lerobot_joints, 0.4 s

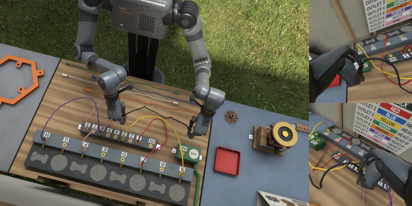R joints 34 13 -37 110 23 -94 57, 540 44 174, -18 28 -94, 98 10 -16, 1, tips 16 33 107, 25 57 109, 6 45 63, -14 43 56. L joints 8 30 14 119 37 -93 25, 531 367 178, -2 -27 -96, -98 -20 8, 1, tips 17 -33 107, 25 -57 109, 6 -45 63, -14 -43 56. Torso joints 721. Base. Camera 877 175 1236, -38 0 -92, -22 97 9
{"right_j1.pos": 33.7, "right_j2.pos": 12.5, "right_j3.pos": -36.6, "right_j4.pos": 109.5, "right_j5.pos": 22.5, "right_j6.pos": -94.2, "right_j7.pos": 56.6, "right_grip.pos": 1, "right_thumb_x.pos": 15.9, "right_thumb_y.pos": 33.3, "right_thumb_z.pos": 107.1, "right_index_x.pos": 24.8, "right_index_y.pos": 56.6, "right_index_z.pos": 109.2, "right_middle_x.pos": 5.6, "right_middle_y.pos": 45.0, "right_middle_z.pos": 63.2, "right_ring_x.pos": -13.6, "right_ring_y.pos": 43.1, "right_ring_z.pos": 56.2, "left_j1.pos": 7.8, "left_j2.pos": 30.2, "left_j3.pos": 13.6, "left_j4.pos": 119.0, "left_j5.pos": 37.4, "left_j6.pos": -93.5, "left_j7.pos": 24.9, "left_grip.pos": 1, "left_thumb_x.pos": 16.5, "left_thumb_y.pos": -33.2, "left_thumb_z.pos": 107.1, "left_index_x.pos": 24.8, "left_index_y.pos": -57.0, "left_index_z.pos": 109.2, "left_middle_x.pos": 5.6, "left_middle_y.pos": -45.1, "left_middle_z.pos": 63.4, "left_ring_x.pos": -13.6, "left_ring_y.pos": -43.4, "left_ring_z.pos": 56.1, "t1.pos": 721.5, "forward.pos": 0.0, "left.pos": 0.0, "turn_left.pos": 0.0}

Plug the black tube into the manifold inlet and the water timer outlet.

{"right_j1.pos": 42.2, "right_j2.pos": 12.1, "right_j3.pos": -41.3, "right_j4.pos": 92.2, "right_j5.pos": 36.7, "right_j6.pos": -70.8, "right_j7.pos": 60.5, "right_grip.pos": 0, "right_thumb_x.pos": 20.3, "right_thumb_y.pos": 47.7, "right_thumb_z.pos": 100.2, "right_index_x.pos": 23.8, "right_index_y.pos": 41.1, "right_index_z.pos": 98.1, "right_middle_x.pos": 5.6, "right_middle_y.pos": 44.5, "right_middle_z.pos": 63.6, "right_ring_x.pos": -13.4, "right_ring_y.pos": 43.2, "right_ring_z.pos": 56.2, "left_j1.pos": 17.0, "left_j2.pos": 28.9, "left_j3.pos": 17.9, "left_j4.pos": 99.5, "left_j5.pos": 48.2, "left_j6.pos": -88.7, "left_j7.pos": 20.4, "left_grip.pos": 0, "left_thumb_x.pos": 20.5, "left_thumb_y.pos": -47.6, "left_thumb_z.pos": 100.1, "left_index_x.pos": 23.8, "left_index_y.pos": -42.0, "left_index_z.pos": 98.2, "left_middle_x.pos": 5.6, "left_middle_y.pos": -45.1, "left_middle_z.pos": 63.5, "left_ring_x.pos": -13.5, "left_ring_y.pos": -43.5, "left_ring_z.pos": 56.2, "t1.pos": 721.7, "forward.pos": 0.0, "left.pos": 0.0, "turn_left.pos": 0.0}
